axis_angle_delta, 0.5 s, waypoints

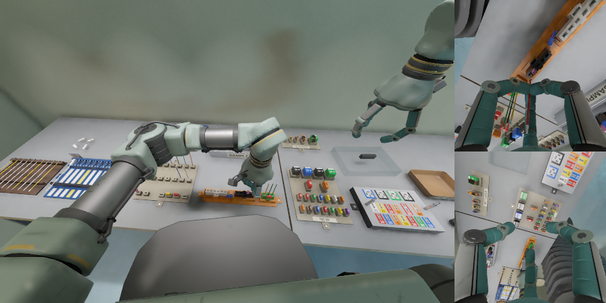R 395 -427 289, 0 0 -100, -93 36 0, 58, tips 0 -37 146, 32 19 147, -32 18 147. L 364 -122 86, 0 0 -100, 53 85 0, 0, tips 0 6 132, 6 -3 132, -7 -3 132. Base. Camera 104 -10 570, 67 -6 -74, -9 -100 0

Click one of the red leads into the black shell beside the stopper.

right position: 0.0 -0.1 0.0; thumb: 0.0 0.0 0.0; index: 0.0 0.0 0.0; middle: 0.0 -0.1 -0.1
left position: 0.1 0.1 -0.6; rotation: -0.84 0.55 -0.01 2.2; gripper: 2.1; thumb: 0.0 -1.8 -1.7; index: -2.6 1.2 -3.0; middle: 2.5 1.4 -3.0
base: 0.0 0.0 0.0
